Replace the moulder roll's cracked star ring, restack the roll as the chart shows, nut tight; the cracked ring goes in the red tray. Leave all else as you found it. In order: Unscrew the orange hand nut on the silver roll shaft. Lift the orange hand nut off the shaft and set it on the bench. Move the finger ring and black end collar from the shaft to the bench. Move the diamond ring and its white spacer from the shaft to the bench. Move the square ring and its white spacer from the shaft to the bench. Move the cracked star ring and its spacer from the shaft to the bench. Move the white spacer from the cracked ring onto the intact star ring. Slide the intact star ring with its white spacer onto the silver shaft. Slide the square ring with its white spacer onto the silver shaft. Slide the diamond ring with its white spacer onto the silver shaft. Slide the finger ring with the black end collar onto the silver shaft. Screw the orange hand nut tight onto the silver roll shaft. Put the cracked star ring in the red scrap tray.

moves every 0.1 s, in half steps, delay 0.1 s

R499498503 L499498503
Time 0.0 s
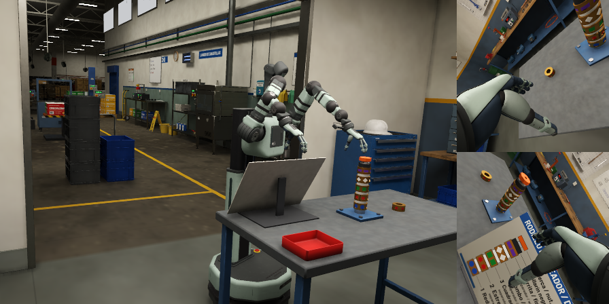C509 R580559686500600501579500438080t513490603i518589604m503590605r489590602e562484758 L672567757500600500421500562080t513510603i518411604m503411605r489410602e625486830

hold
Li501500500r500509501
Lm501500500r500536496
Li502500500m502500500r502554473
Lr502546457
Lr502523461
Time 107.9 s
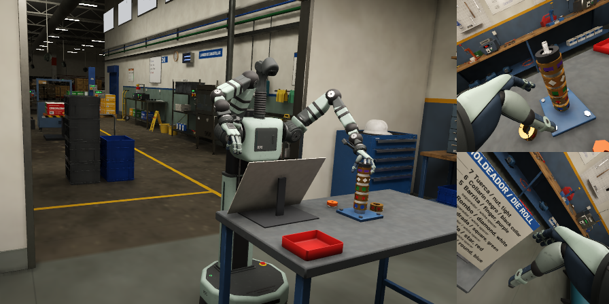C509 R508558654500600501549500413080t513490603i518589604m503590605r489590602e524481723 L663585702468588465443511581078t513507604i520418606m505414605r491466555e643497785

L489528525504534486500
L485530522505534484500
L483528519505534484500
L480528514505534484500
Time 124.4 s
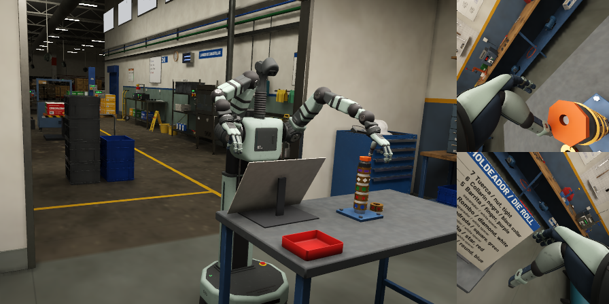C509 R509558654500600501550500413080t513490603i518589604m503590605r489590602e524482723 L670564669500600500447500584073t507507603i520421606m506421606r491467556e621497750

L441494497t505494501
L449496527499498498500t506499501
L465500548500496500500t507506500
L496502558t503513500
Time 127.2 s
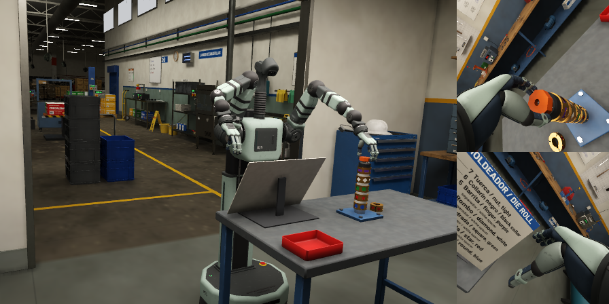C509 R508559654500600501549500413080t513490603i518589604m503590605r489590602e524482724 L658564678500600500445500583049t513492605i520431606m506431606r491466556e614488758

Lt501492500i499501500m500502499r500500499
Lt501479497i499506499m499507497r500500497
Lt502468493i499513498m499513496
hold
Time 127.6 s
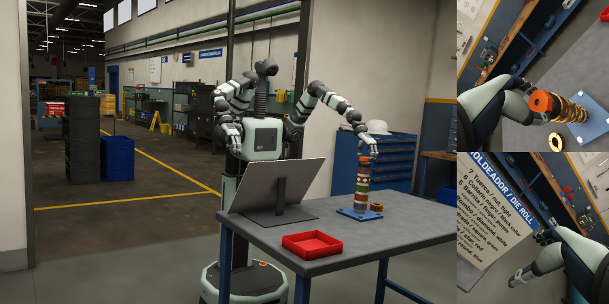C509 R508559654500600501549500413080t513490603i518589604m503590605r489590602e524482724 L658564678500600500445500583044t513491605i520434606m505434605r491466555e614488758

L500500500t503467491i499516497m500516495r500500498e526504509
Lr500500498e545508518
Lr500500498e551514522
Lr500500498e549518518
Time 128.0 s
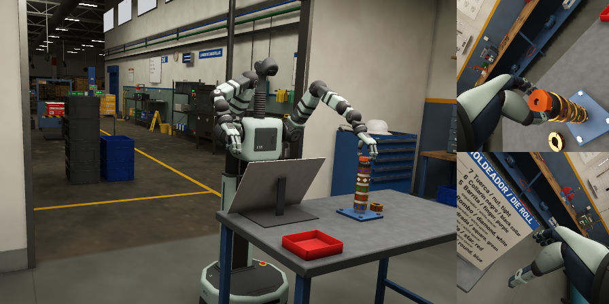C509 R508558654501600501549500413080t513490603i518589604m503590605r489590602e524481723 L658564678500600500445500583042t512489605i520435605m506435605r491466552e618488760

Le551520517
Lr500499498e551524513
Le550528511
L500500500500508500500e543524510
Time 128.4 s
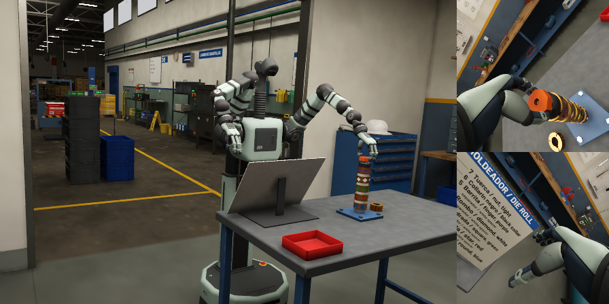C509 R508558654500600501549500413080t513490603i518589604m503590605r489590602e524482724 L658564678500600500445500583042t513490605i520435605m506435605r491466550e628492764

L500500500500520500500r500499498e530516513
L500500500500528500500
L498500501500532500500
L498500501500532500500
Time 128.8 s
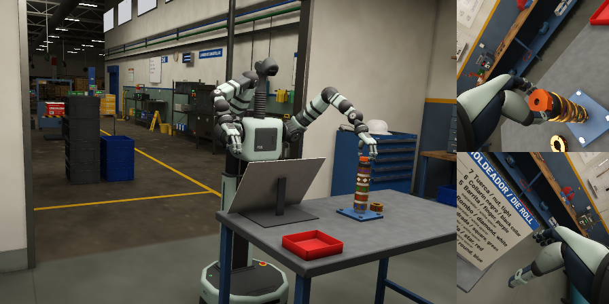C509 R508559654500600501549500413080t513490603i518589604m503590605r489590602e524482723 L658564678500600500455500589042t513490605i520435605m506435605r491465548e635495767

L498500501500532500500
L500500500498532501500
L498500501498532501500
L498500501500532500500
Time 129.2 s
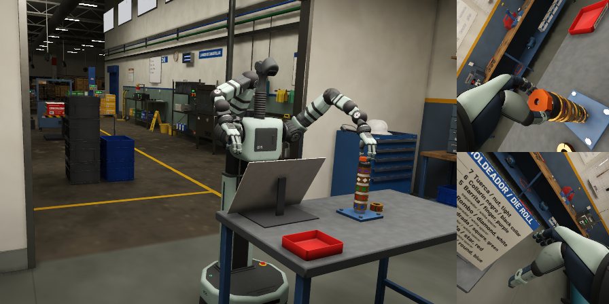C509 R508558654500600501549500413080t513490603i518589604m503590605r489590602e524482723 L658564678500600500476500597042t513490605i520435605m506435605r491465547e638497770

L498500501500532500500
L498500501499532498500
L498500501499532498500
L498500501500532500500
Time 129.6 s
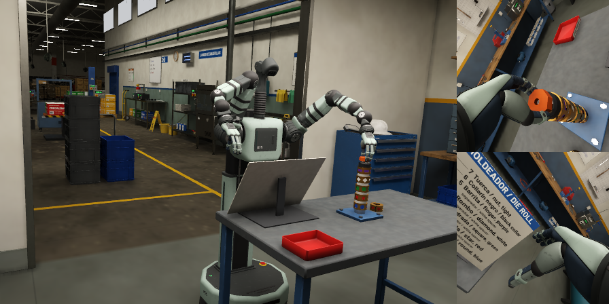C509 R508558654500600501549500413080t513490603i518589604m503590605r489590602e524482723 L658564678500600500499500600042t514490605i520435605m506435605r491465547e641499770

L498500501500532500500
L498500501500532500500
L498500501500530500500
L498500501500530500500t500467491m499515496r500499500
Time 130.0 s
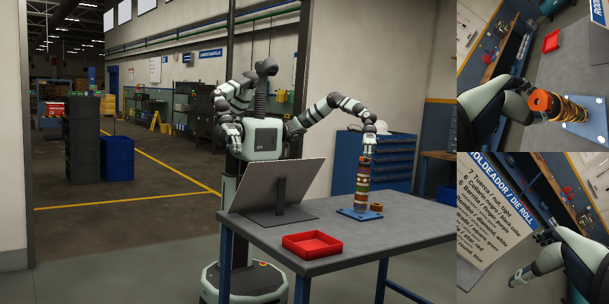C509 R508558654500600501549500413080t513490603i518589604m503590605r489590602e524482724 L658564678500600500522500597042t514489605i520435605m506435605r491465547e642502769

L498500501500532500500
L499500503500532500500
L499500503500530500500
L501500502500530500500
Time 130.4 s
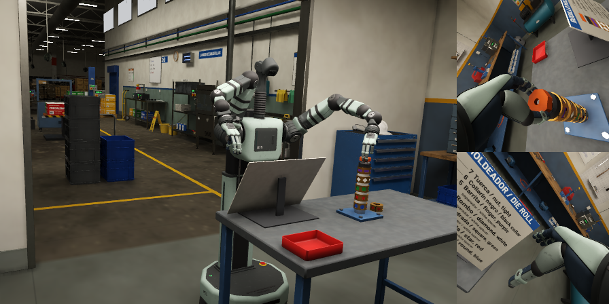C509 R508558654500600501549500413080t513490603i518589604m503590605r489590602e524482724 L658564678500600500544500590042t513489605i520435605m505435605r491464547e643505766

L501500502500532500500
L501500502500532500500
L498500501500532500500
L498500501500530500500
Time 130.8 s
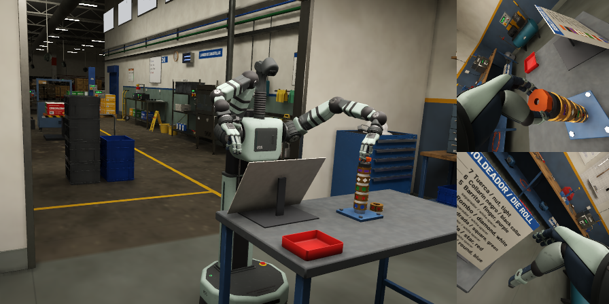C509 R508559654501600501549500413080t513490603i518589604m503590605r489590602e524482724 L658564678500600500563500578042t513489605i520434606m505435605r491464547e644508761

L501500502500530500500
L501500502500532500500
L501500502500532500500
L499500503500530500500
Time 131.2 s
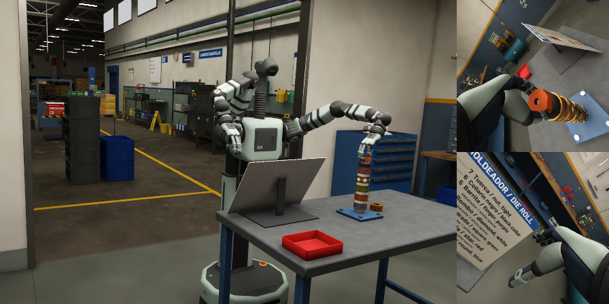C509 R508559654501600501549500413080t513490603i518589604m503590605r489590602e524482724 L658564678500600500579500561042t513489605i520434606m505434605r491464547e645513756

L499500503500530500500
L499500503500532500500
L501500502499532498500
L501500502500524500500e483534461
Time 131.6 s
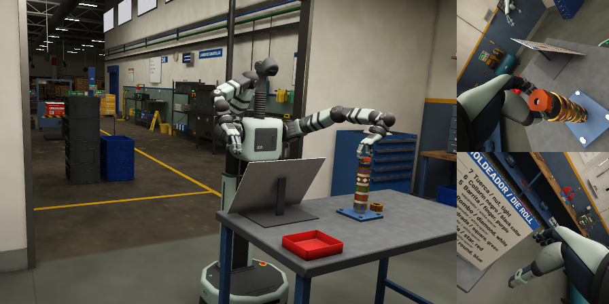C509 R508559654500600501549500413080t513490603i518589604m503590605r489590602e524482724 L658564678500600500591500542042t513489605i520434606m505434605r491464547e644520750

L499500503500512500500
Lt499469491i498518496m500517495
hold
hold
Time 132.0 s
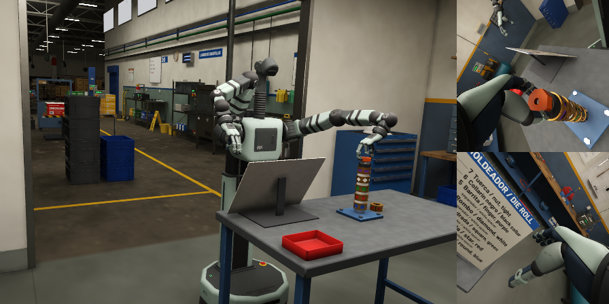C509 R508559654501600501549500413080t513490603i518589604m503590605r489590602e524482724 L658564678500600500595500531042t514489605i520434606m505434605r491464547e642523746

L501498502t499484497i500509499m499509498
Lt501500500i501500500m499500500
L499496503i500499500
Lt500501500m500499500
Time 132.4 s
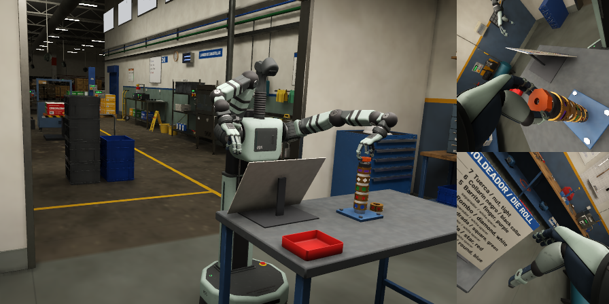C509 R508559654501600501549500413080t513490603i518589604m503590605r489590602e524482724 L658564678500600500595500531043t514489605i520433606m506434605r491464547e642524745

Li499500500
Lt499501500i500499500m500499500
Lt499505500i500496500m500496500
L499498503500496500500t499507500i500491500m500492500r500501504
L499500503500484500500t499508500i500489500m500490500r500502505
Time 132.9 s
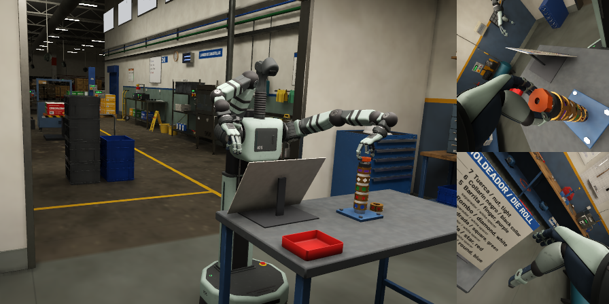C509 R508559654500600501549500413080t513490603i518589604m503590605r489590602e524482724 L658564678500600500595500531051t514493605i520429606m505430606r491464547e642523746

L497500502500470500500t499506500i500492500r500502506
L496500505500462500500i500498500r500501504
L498498504500460500500r500500503
L497498502500460500500r500500502
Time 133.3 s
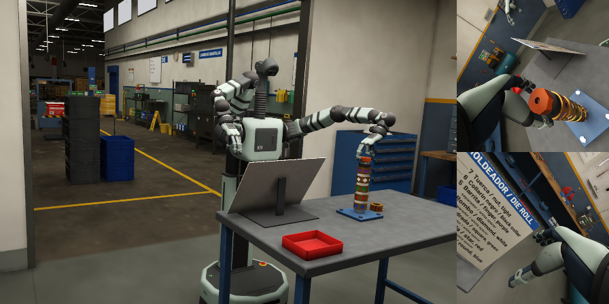C509 R508558654500600501549500413080t513490603i518589604m503590605r489590602e524482724 L658564678500600500588500548066t513500605i520420606m506421606r491466553e644517752

L498498501500462500500
L498500501499462498500
L498498501499462498500
L499498503498462501500
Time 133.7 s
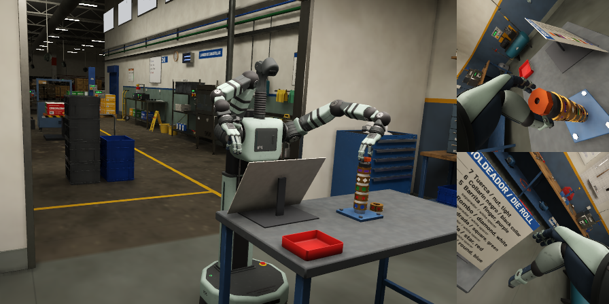C509 R508559654500600501549500413080t513490603i518589604m503590605r489590602e524482724 L658564678500600500570500571067t512500605i520421606m505421606r491466555e645511759

L499498503498462501500
L498498501500460500500
L497498502500460500500
L497498502500462500500
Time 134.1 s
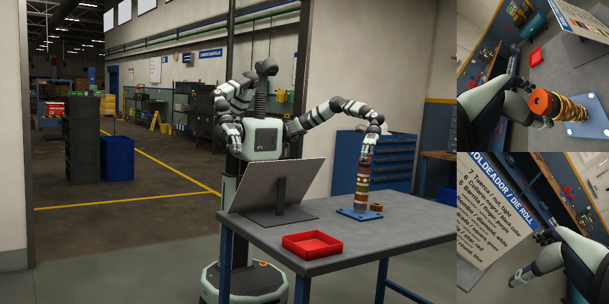C509 R508558654500600501549500413080t513490603i518589604m503590605r489590602e524482724 L658564678500600500547500588067t512500605i520421606m505421606r491466555e645506765

L498498501500462500500
L498498501500462500500
L498498501500462500500
L498496501499462498500
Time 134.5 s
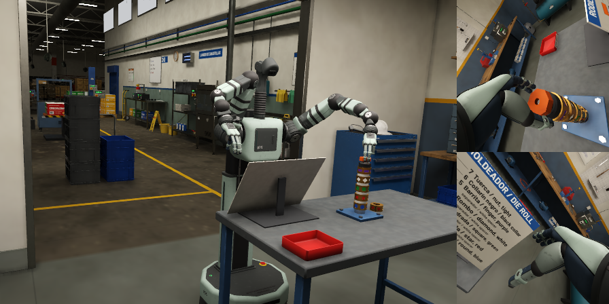C509 R508558654500600501549500413080t513490603i518589604m503590605r489590602e524482724 L658564678499600500521500598067t512500605i520421606m505421606r491466555e644503769

L498498501500462500500
L498498501500462500500
L498498501500462500500
L498498504500462500500
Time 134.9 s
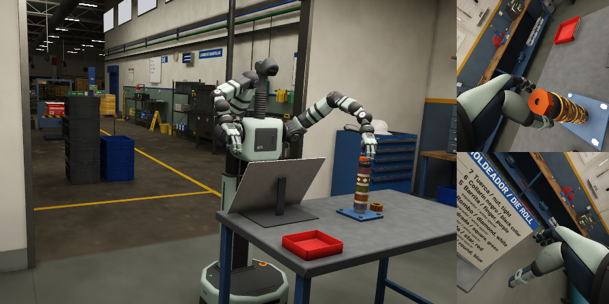C509 R508558654500600501549500413080t513490603i518589604m503590605r489590602e524482724 L658564678500600500493500600067t512500605i520421606m505421606r491466555e642500771

L499498503500464500500
L498498501499476498500
hold
hold
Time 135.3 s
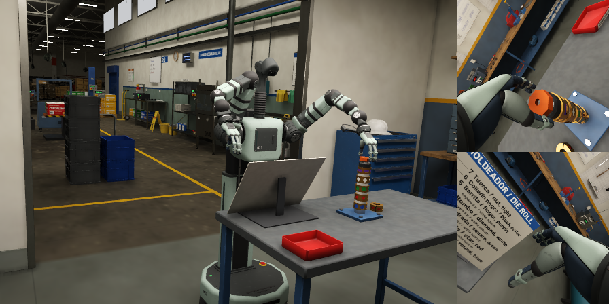C509 R508559654500600501549500413080t513490603i518589604m503590605r489590602e524482724 L658564678500600499469500595067t512500605i520421606m505421606r491466555e639498770

L499500503
hold
hold
L499498503500498500500t500497500i500502500m500503500
L499496503t500494500i500505500m500507500
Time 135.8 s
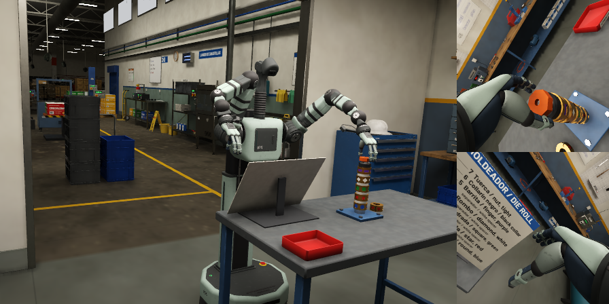C509 R508558654500600501549500413080t513490603i518589604m503590605r489590602e524482724 L658564678500600499468501595067t512500605i520421606m505421606r491466555e639498770

L498498501500496500500t500491500i500508500m500510500
L497500502t500489500i500510500m500511500
L498502504t500489500i500510500m500511500
L499500503t500502500i500510500m500506500
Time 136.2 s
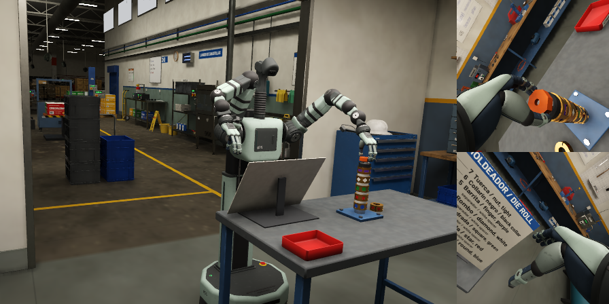C509 R508558654500600501549500413080t513490603i518589604m503590605r489590602e524482724 L658564678500600500466500594048t512492605i520431606m505432606r491466555e639498769

Li500505500m500501500
Lt500494499i500502499m500504498
Lt501480497i499508498m499509497r500500498
L498498504t502469494i499513497m499514496
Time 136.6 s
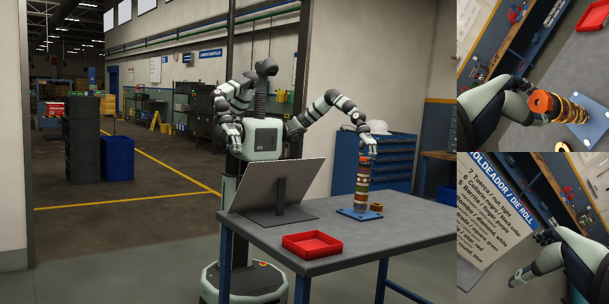C509 R508559654500600501549500413080t513490603i518589604m503590605r489590602e524482724 L659564678500600500466500594045t512492605i520435605m506435605r491466555e639498769

L499498503500502500500t503468493i498515497m499515496r500500498
L498498501500512500500t503468492i498517496m500518495r500500498
L498498501500524500500r500500498
L498498501500532500500t502468492r500500498
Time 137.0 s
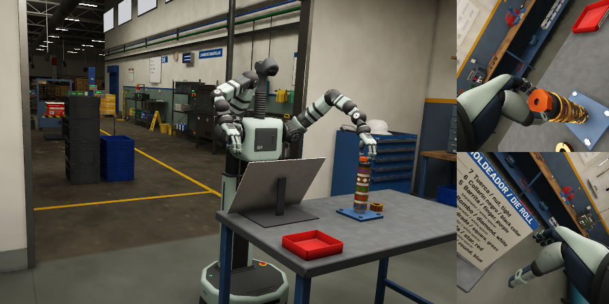C509 R508558654500600501549500413080t513490603i518589604m503590605r489590602e524482724 L659564678500600500474500597042t514490605i519435605m505436605r491466552e640499770

L497498502500534500500r500500498
L497498502500534500500
L497498502500534500500t499467492m499516495r500499498
L498498504500534500500
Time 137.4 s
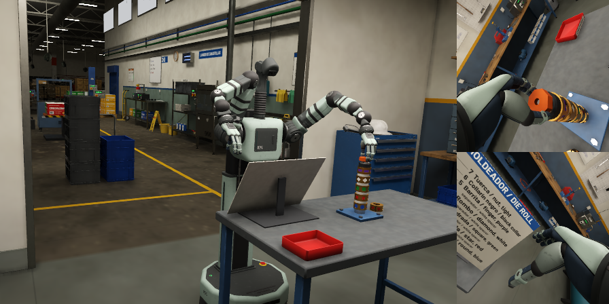C509 R508559654500600501549500413080t513490603i518589604m503590605r489590602e524482724 L658564678500600500496500600042t515490605i519435605m505436605r491466550e642500771

L498498504500534500500
L498498504500534500500t498468491r500499498
L498498504500534500500
L498498504500534500500
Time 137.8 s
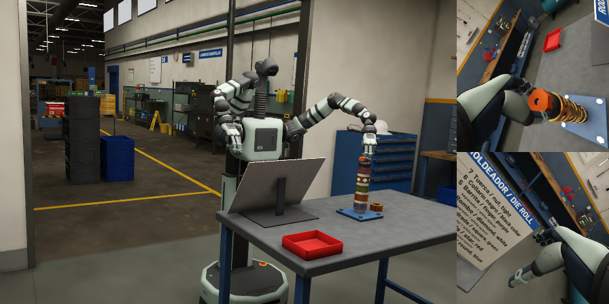C509 R508559654500600501549500413080t513490603i518589604m503590605r489590602e524482724 L658564678500600500520500598042t515490605i519435605m504436605r491465548e643502770

L498498504500534500500
L498498504500534500500t496468492
L498498504500534500500
L498498504500534500500
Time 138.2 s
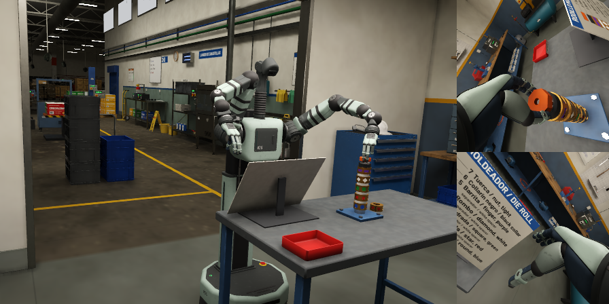C509 R508559654500600501549500413080t513490603i518589604m503590605r489590602e524482724 L658564678500600500543500590042t515490605i519435605m504436605r491464547e644505767

L499498503500534500500
L500498504500534500500t495468491i500518496
L498498505500532500500
L498498505500526500500t493468491
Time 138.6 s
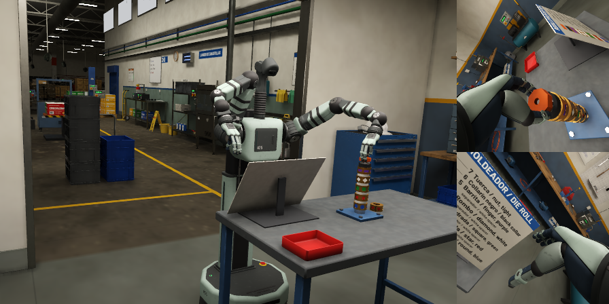C509 R508559654500600501549500413080t513490603i518589604m503590605r489590602e524482724 L658565678500600500563500578042t515490605i519435605m504436605r491464547e645508762

L500498504500518500500
L500498504500514500500
L498498505500514500500
L500498504500514500500t492468491
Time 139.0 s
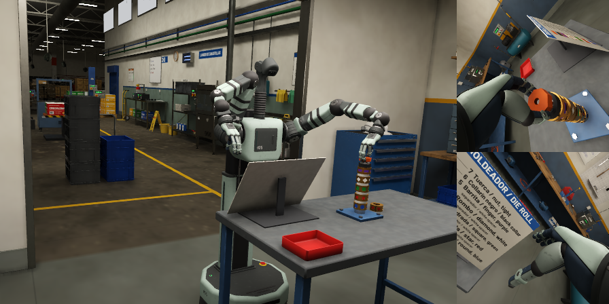C509 R508559654501600501549500413080t513490603i518589604m503590605r489590602e524482724 L658565678500600500571500570042t515490605i519434605m504436605r491464547e645511759

L500498504500514500500
L500498504499512498500t491468491
L500498504500512500500
L499498503500500500500t490468491m501516495
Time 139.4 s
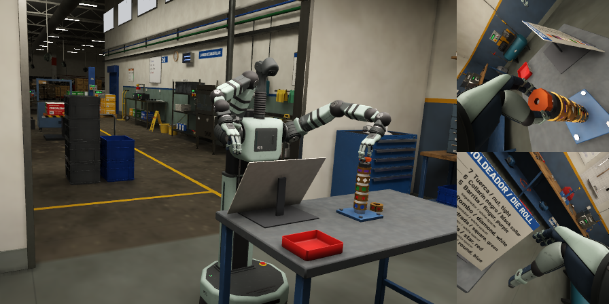C509 R508559654501600501549500413080t513490603i518589604m503590605r489590602e524482724 L658565678500600500576500565042t515490605i519434605m504436605r491464547e645512758

hold
hold
Lt490468491
hold
Lt494471493i500516497m500515495
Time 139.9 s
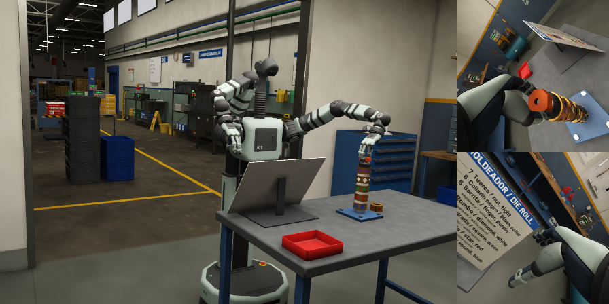C509 R508559654500600501549500413080t513490603i518589604m503590605r489590602e524482724 L658565678500600500575500566042t514490605i519435605m504436605r491464547e645512758

Lt495487498i501507499m501507498
Lt501500500i500499500m500500501
L500496504t500501500m500499500
hold
L498488504t499501500i499500500m500500499
L498478504t499502500i500499500m500499500
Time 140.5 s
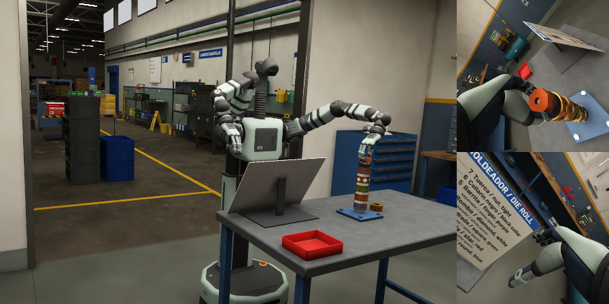C509 R508559654500600501549500413080t513490603i518589604m503590605r489590602e524482724 L658564678500600500576500565046t515492605i519432605m504434606r491464547e645512758

L502464508498498501500t499505500i500495500m500494500r500501501
L508456514499496503500t499506500i501491500m501490500r500501504
L516462521498486505500t499507500i501489500m501489499r500502505
L524478526499476510500t499508500i501490500m501489499r500501505
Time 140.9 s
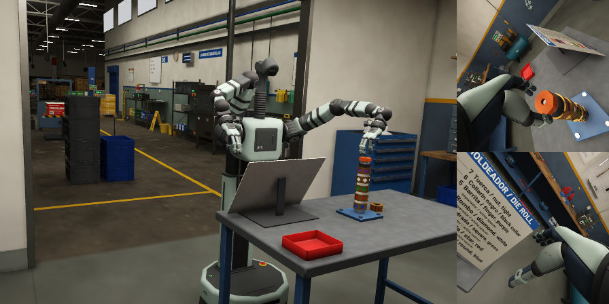C509 R508558654500600501549500413080t513490603i518589604m503590605r489590602e524482724 L659557679499600500574501567058t514497605i519425605m505427606r491465550e644510759

L530486533498468513500t499509500i501491500m500490500r500501504
L535490538497464515500t499510499i500491499m500489500r500500503
L537492541497464515500t500508498m500492500
L537498541497464515500t500504499
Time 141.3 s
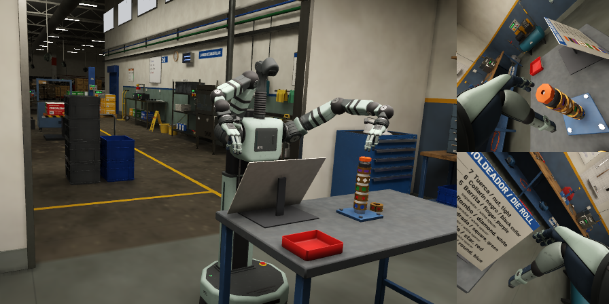C509 R508558654500600501549500413080t513490603i518589604m503590605r489590602e524482724 L666554686489599496556509583080t513507604i520413605m505414605r491466554e648509768

L536508539496464514500
L532518537496466514500i500499500
L527524531497466515500
L519524521497464515500
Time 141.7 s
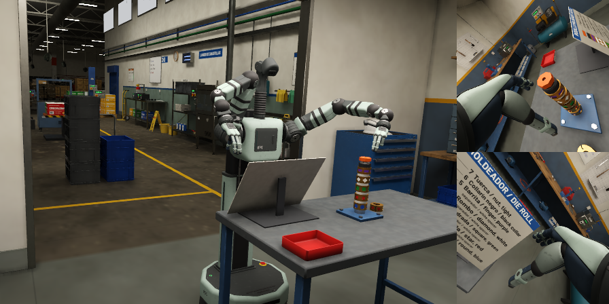C509 R508558654500600501549500413080t513490603i518589604m503590605r489590602e524482724 L674557693480598490532516594080t513510603i520411604m505411605r491466555e652510781

L512528516499464514500
L509534516498464513500
L512542516496466514500
L512546516496466514500
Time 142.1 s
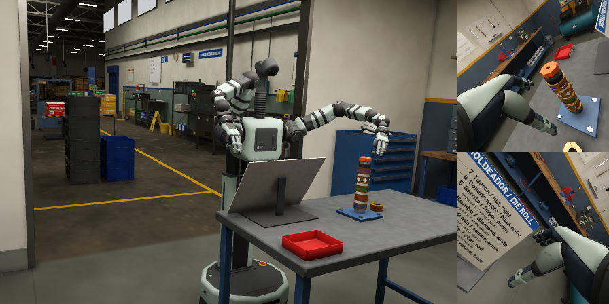C509 R508558654500600501549500413080t513490603i518589604m503590605r489590602e524482724 L677564697474595483504519598080t513510603i520411604m505411605r491466555e656513790

L512550516497464515500
L511550515497464515500e515540535
L511550515497464515500
L511550515496466514500
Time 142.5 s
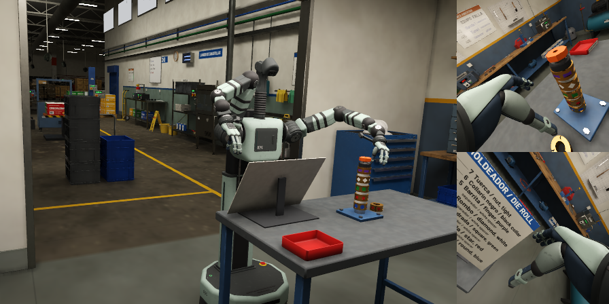C509 R509558654500600501549500413080t513490603i518589604m503590605r489590602e524482724 L680574699469591473477520595080t513510603i520411604m505411605r491466555e659521799

L510552517498466513500
L510550517499464514500
L509548516497464515500
L511550515496464514500
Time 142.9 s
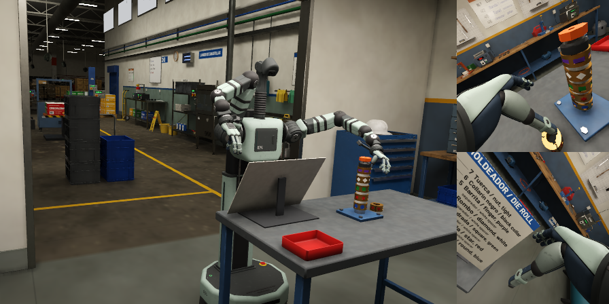C509 R508558654500600501549500413080t513490603i518589604m503590605r489590602e524482724 L683586703468587462448517584080t513510603i520411604m505411605r491466555e661530806

L511550515496464514500
L510550517497464515500
L510550517497466515500
L509550516496466514500
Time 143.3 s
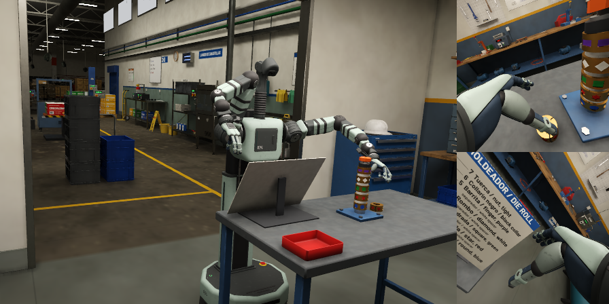C509 R509558654500600501549500413080t513490603i518589604m503590605r489590602e524482724 L685596705469583453429513569080t513510603i520411604m505411605r491466555e662535809

L509550516498464513500
L509550516498464513500
L508544514497464515500
L505534509497466515500
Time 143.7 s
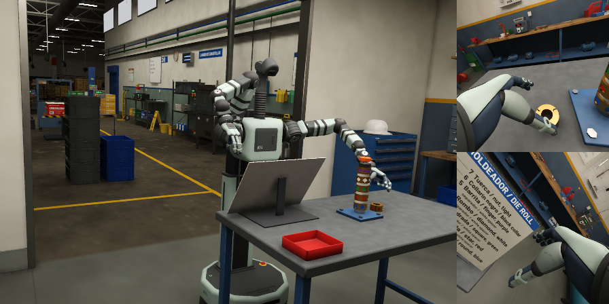C509 R508558654500600501549500413080t513490603i518589604m503590605r489590602e524482724 L688607708474579444413506548080t513510603i520411604m505411605r491466555e662539809

L502540503499474510500
L502556499499486503500
L500554496498494501500
L496538493
